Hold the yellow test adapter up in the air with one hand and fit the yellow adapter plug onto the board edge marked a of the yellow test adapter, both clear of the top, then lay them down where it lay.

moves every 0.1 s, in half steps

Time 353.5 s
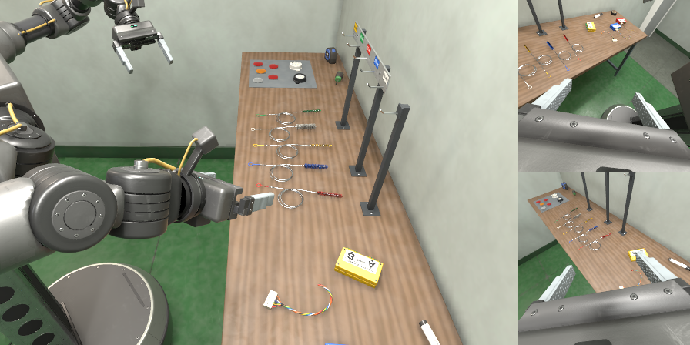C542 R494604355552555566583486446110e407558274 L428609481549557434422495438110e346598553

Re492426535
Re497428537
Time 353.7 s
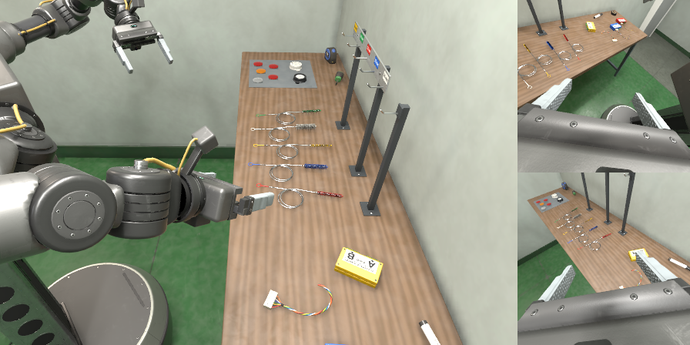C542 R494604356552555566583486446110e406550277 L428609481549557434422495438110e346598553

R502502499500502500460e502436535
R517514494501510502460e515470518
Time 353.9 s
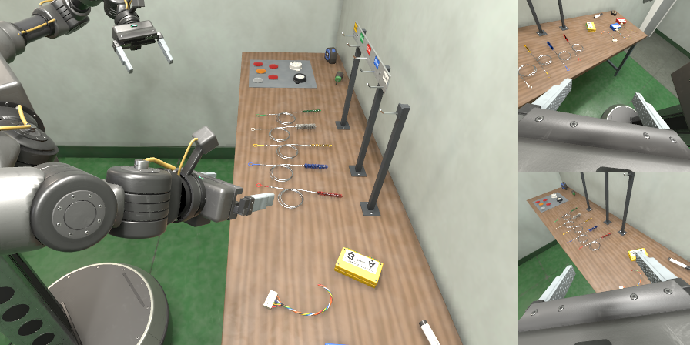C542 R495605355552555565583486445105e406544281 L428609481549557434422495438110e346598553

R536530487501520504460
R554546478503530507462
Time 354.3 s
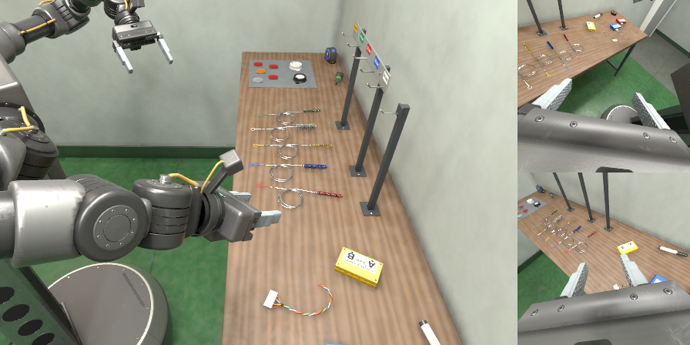C542 R506614351562557554570491429060e415545281 L428609481549557434422495438110e346598553

R564560476501540508500
R557560477501542508500
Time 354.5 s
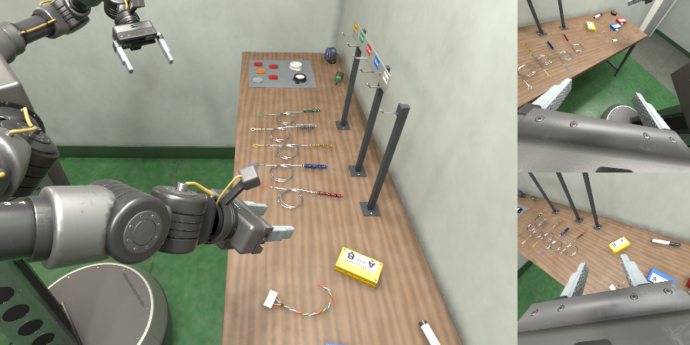C542 R512620349567559545560494420060e422546282 L428609481549557434422495438110e346598553

R551558477501542508500
R545560477502542510500
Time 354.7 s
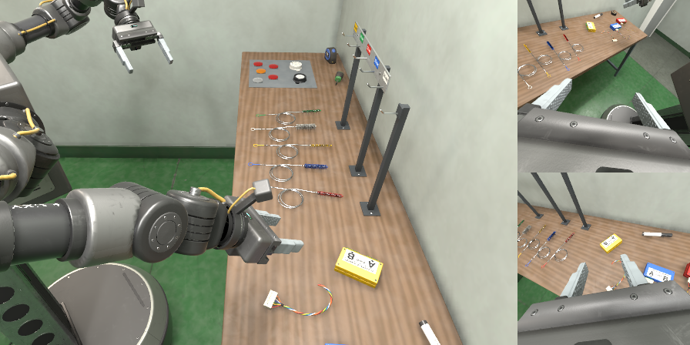C542 R517626346571561536548496412060e429548283 L428609481549557434422495438110e346598553

R540560481502540510500
R530560484501540508500
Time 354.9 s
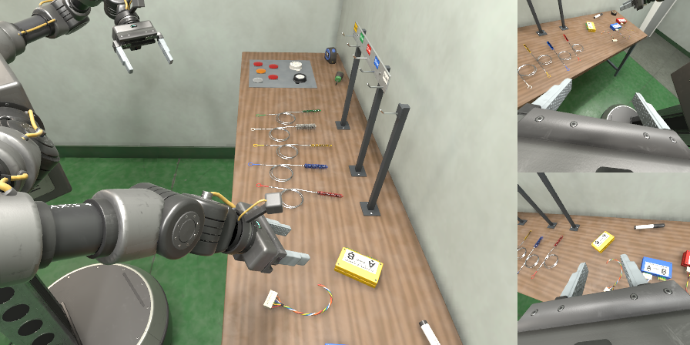C542 R521632344573563527536498407060e436550285 L428609481549557434422495438110e346598553

R521558488501540508500
R511558490501540508500
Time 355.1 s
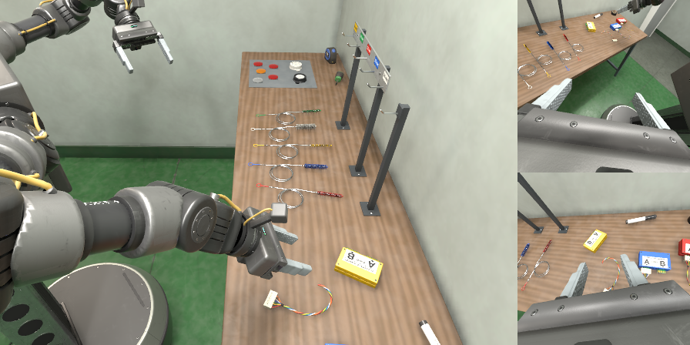C542 R522638343574565517523500403060e443552287 L428609481549557434422495438110e346598553

R504560492501542508500
R492562496502542510500e583520550
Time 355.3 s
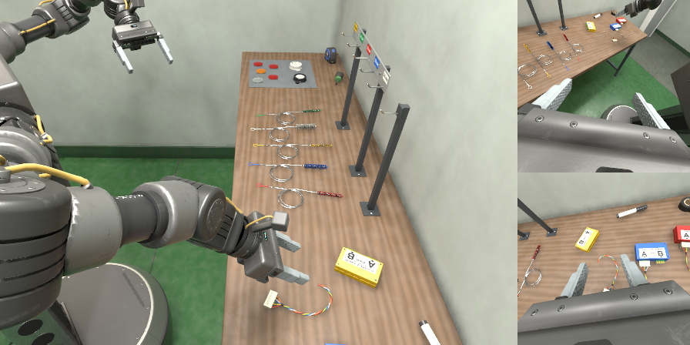C542 R523644342574567507509501400060e450555290 L428609481549557434422495438110e346598553

R483560500502540510500e586520560
R475554503501536508500e582530559
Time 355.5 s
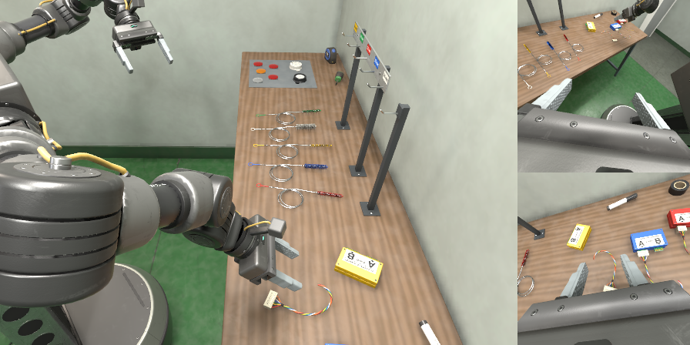C542 R521650343571570498495501400060e459557296 L428609481549557434422495438110e346598553

R472546504500532506500e577536559
R469542503501530508500e573528571
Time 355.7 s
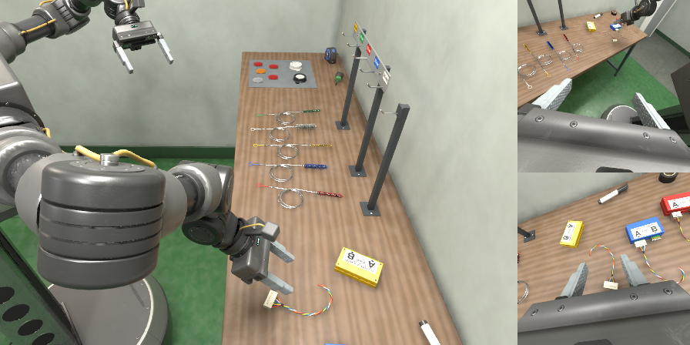C542 R518654343569571490485501401060e466560301 L428609481549557434422495438110e346598553

R469542503501530508500e575508594
R468544506501530508500e575492622
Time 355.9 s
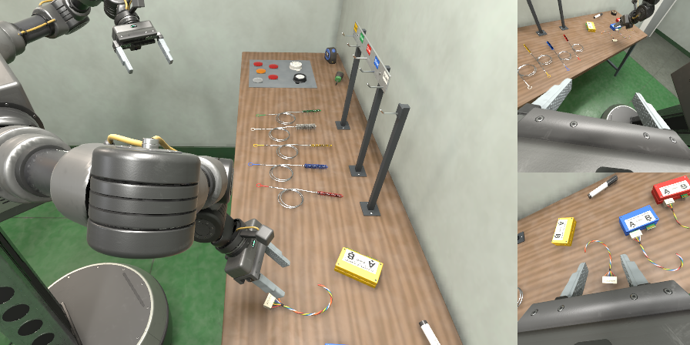C542 R515658343566573484475501403060e473562309 L428609481549557434422495438110e346598553

R467544508500530506500e571484640
R467544510500530506500
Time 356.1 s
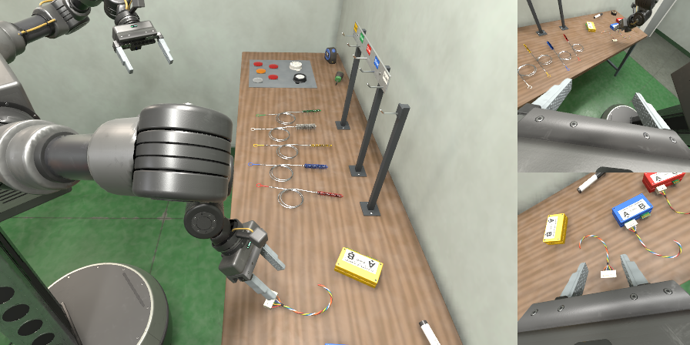C542 R512663344563574477465501406060e481560323 L428609481549557434422495438110e346598553

R470538507500524506500
R478526504502518506500
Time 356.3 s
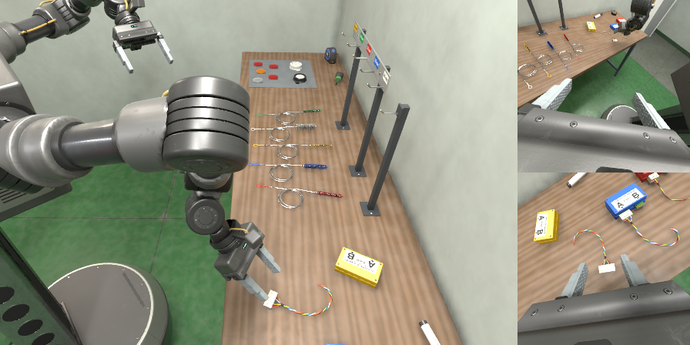C542 R509666345559576473458500409060e486560336 L428610482549557434422495438110e346598553

R487516500501510504500
hold
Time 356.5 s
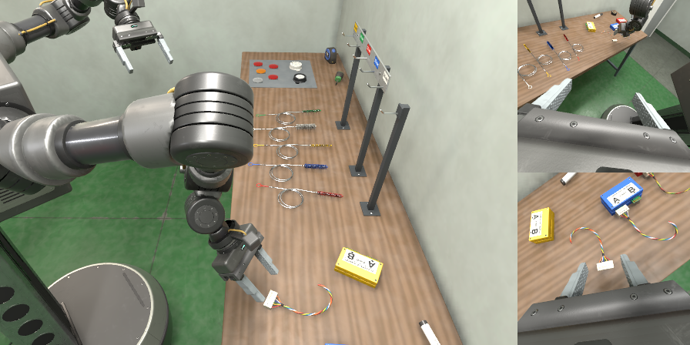C542 R508668345558576471456500410060e487561339 L428609481549557434422495438110e346598553

R497502499500502500500
hold
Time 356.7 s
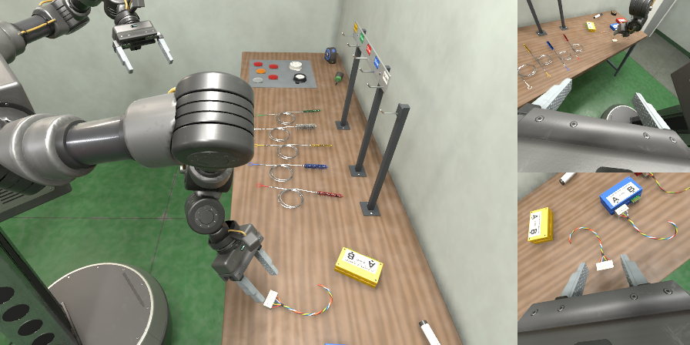C542 R508668345558576471455500411060e487561340 L428609481549557434422495438110e346598553

hold
hold
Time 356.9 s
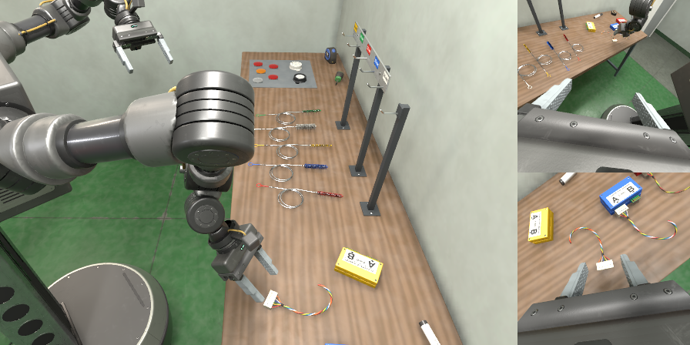C542 R508668345558576471455500411060e487561341 L428609481549557434422495438110e346598553

hold
R508524499
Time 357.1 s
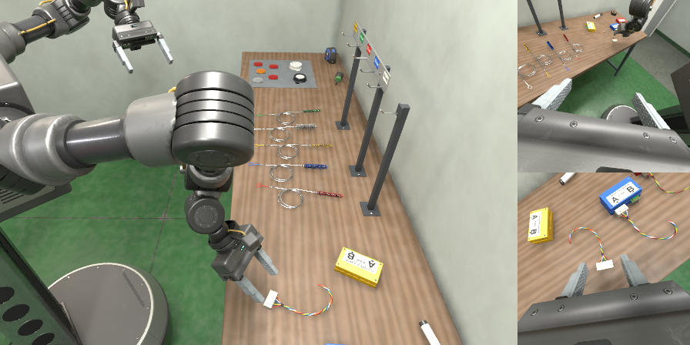C542 R508668345558576471455500411060e487561340 L428609481549557434422495438110e346598553

R517546500500498500500
R521560499
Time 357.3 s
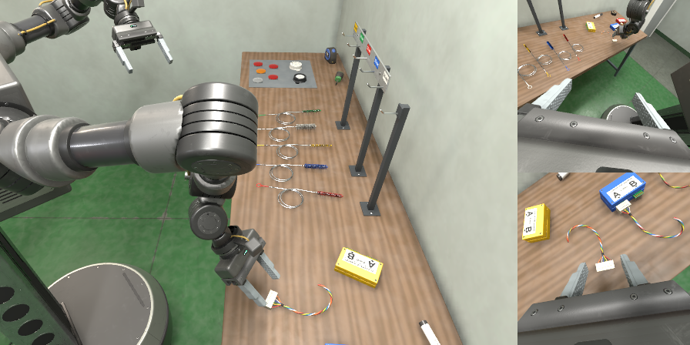C542 R510673345558576471455500410060e489565340 L428609481549557434422495438110e346598553

R518556497
R511544496
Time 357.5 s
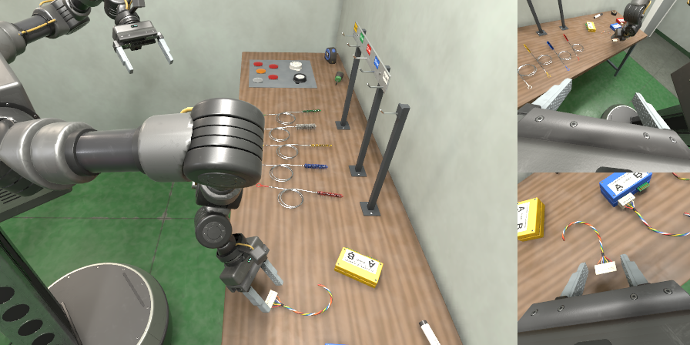C542 R512679345558576471456500410060e490570340 L429609481549557434422495438110e346598553

R508530497
R504514499
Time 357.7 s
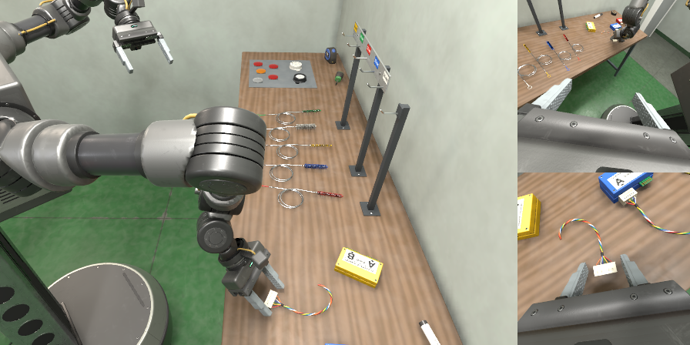C542 R512682344558576471456500410060e491573340 L428609481549557434422495438110e346598553

hold
hold
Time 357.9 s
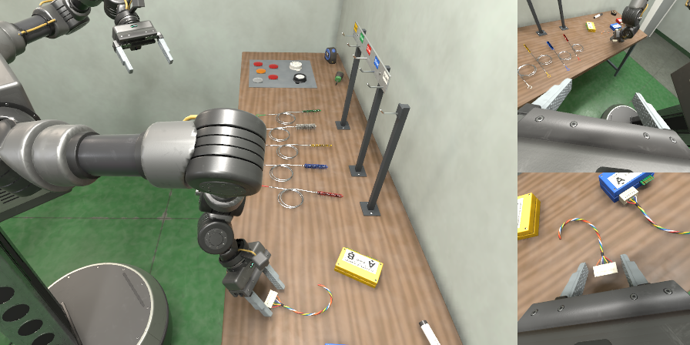C542 R513682344558576471456500410060e491573340 L428609481549557434422495438110e346598553

R500500500500498500460
R500500500500498500460
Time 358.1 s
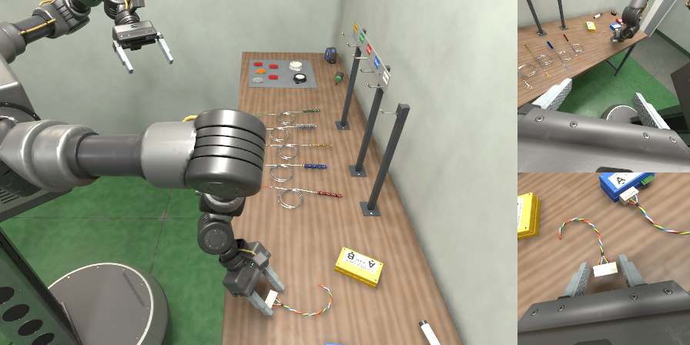C542 R513682344558576472456500410047e491573339 L428609481549557434422495438110e346598553

R499500498500500500460
R498500501500500500460
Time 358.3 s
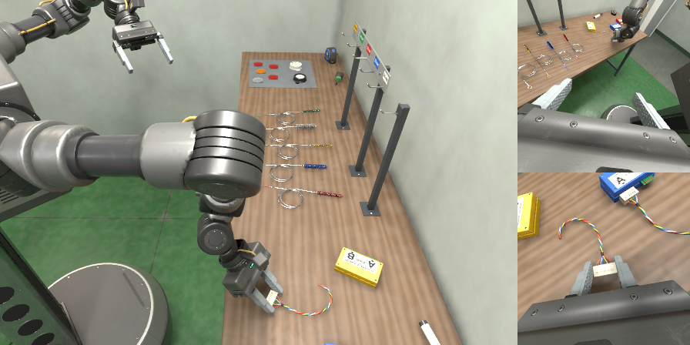C542 R513682344558576472456500410039e491573339 L428609481549557434422495438110e346598553

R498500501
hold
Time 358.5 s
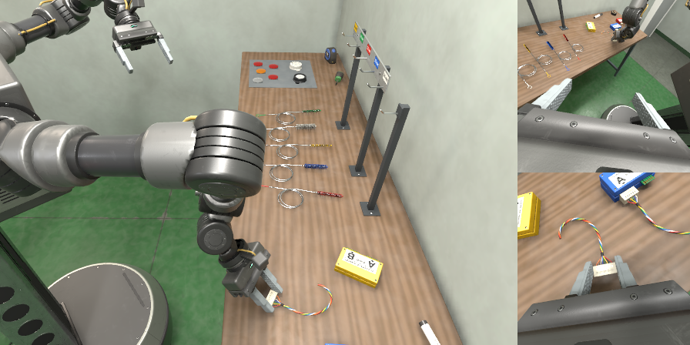C542 R512682345558576472456500410039e491573339 L428609481549557434422495438110e346598553

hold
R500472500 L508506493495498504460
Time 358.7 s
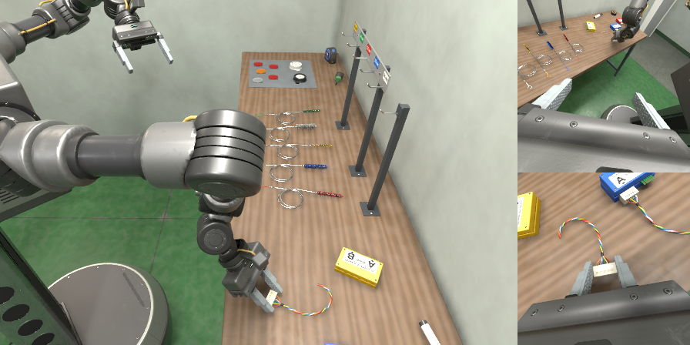C542 R512682344558576472456500410039e491573339 L428609481549557434422495438110e346598553

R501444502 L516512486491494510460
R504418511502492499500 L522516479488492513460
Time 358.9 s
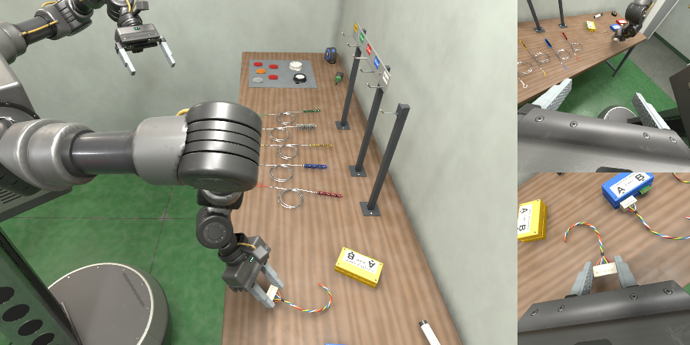C542 R512675345558576472457500410040e489569337 L430611480548557433423489437110e348599552

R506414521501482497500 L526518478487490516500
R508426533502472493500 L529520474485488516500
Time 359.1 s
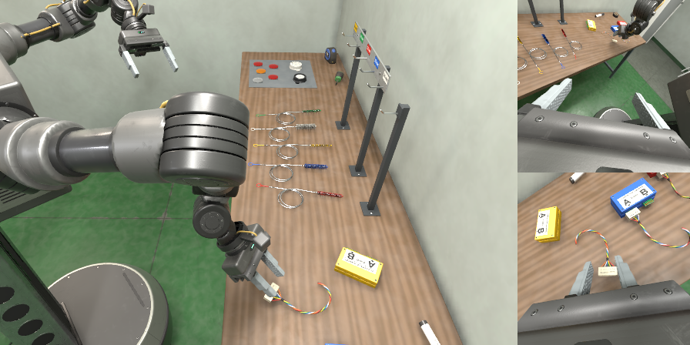C542 R513666347561576477464501407037e485563332 L433613477547556432426482435110e351601551

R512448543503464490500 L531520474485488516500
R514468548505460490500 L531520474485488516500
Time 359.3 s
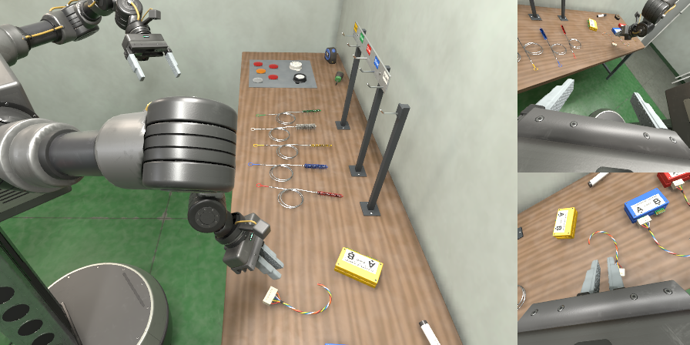C542 R514662352566574486476503403008e482560326 L436615475546555431430474433096e354603550

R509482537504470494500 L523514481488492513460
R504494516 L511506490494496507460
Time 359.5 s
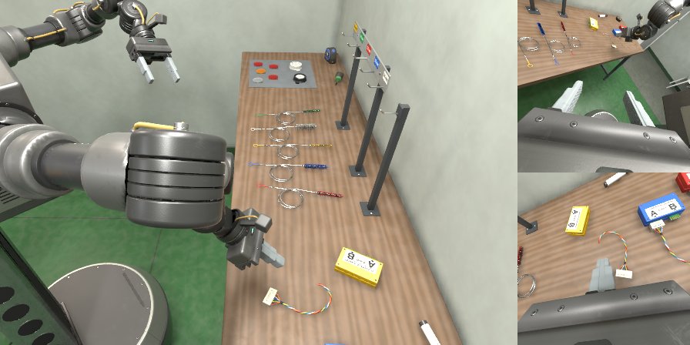C542 R515660355568573493485505401000e479563318 L438616473546554430433469432067e357604548

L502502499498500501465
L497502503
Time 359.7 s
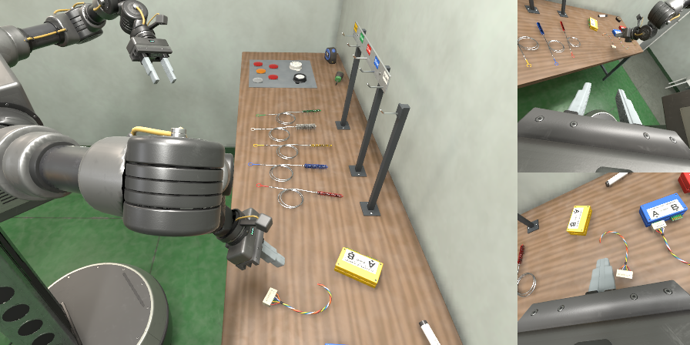C542 R515660355568573494486505401000e479564316 L438616473546554429433469433039e357605548

hold
hold
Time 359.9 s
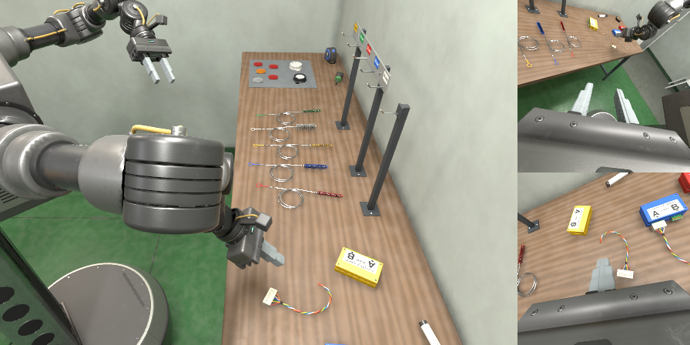C542 R515660355568573494486505401000e479564316 L438616473546554429433469433039e357605548

hold
R493504494499508503540
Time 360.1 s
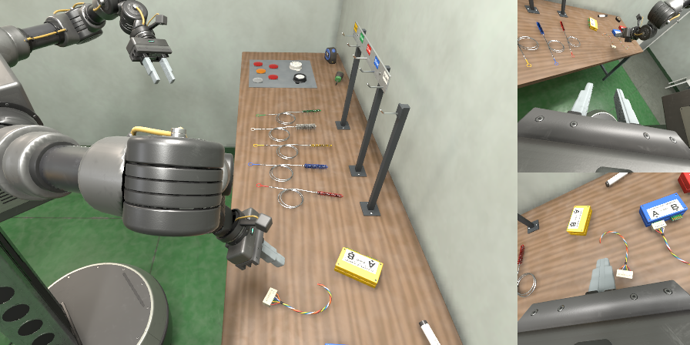C542 R515661355568573494485505401000e479564316 L438616473546554429433469433039e357605548

R488508490499516503540
R481514488497524503540
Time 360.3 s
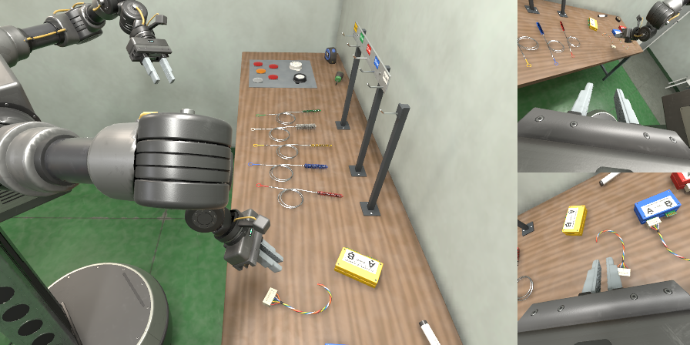C542 R514662354567574489479504402019e481561322 L438616473546554429433469433039e357605548

R477516485498528505540
R477516483498530505534
